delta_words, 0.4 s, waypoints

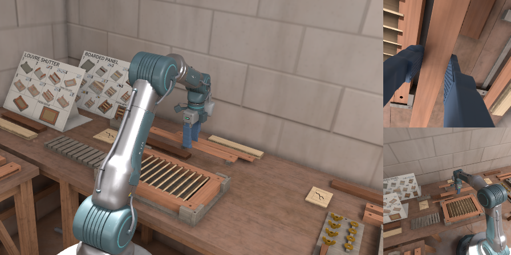R 72 645 1281, 3 100 5, 50 -6 86, 35. Base. Camera 761, 4 42 91, 99 -10 0

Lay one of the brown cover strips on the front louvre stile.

R left 82 near 125 tipaway 3 tipright 1 close 11 B500500500
